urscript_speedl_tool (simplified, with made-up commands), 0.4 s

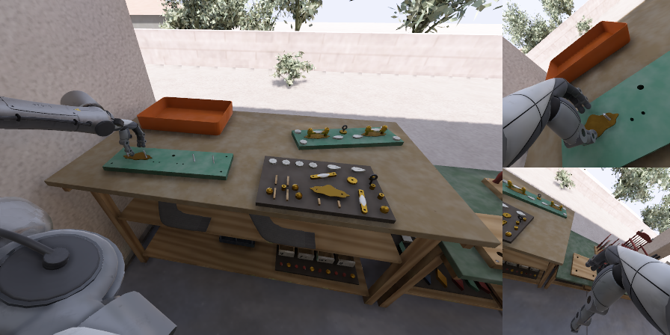R 613 228 83, 0 100 0, 49 0 87, 104, tips 9 -10 133, 25 112 135, 7 113 135, -11 113 131. L -444 426 649, 1 100 0, -10 0 -100, 44, tips 14 -21 134, 25 -81 135, 7 -81 135, -11 -44 71. Base. Head 29 39. Camera 483, 0 63 78, 100 0 0

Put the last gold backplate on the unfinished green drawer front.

right: speedl(in_tool([-0.001, 0.000, 0.000, 0.00, 0.00, 0.00]), a=5)
right: rq_move(0)
right: set_thumb([0.000, 0.000, 0.000])
right: set_index([0.000, 0.000, 0.000])
right: set_middle([0.000, 0.000, 0.000])
right: set_ring([0.000, 0.000, 0.000])
left: speedl(in_tool([0.171, 0.032, -0.094, 0.00, 0.00, 0.05]), a=5)
left: rq_move(147)
left: set_thumb([0.000, 0.000, 0.000])
left: set_index([0.000, 0.000, 0.000])
left: set_middle([0.000, 0.000, 0.000])
left: set_ring([0.000, 0.000, 0.000])
set_base([0.000, 0.000, 0.000])
set_head([0.00, 0.00])
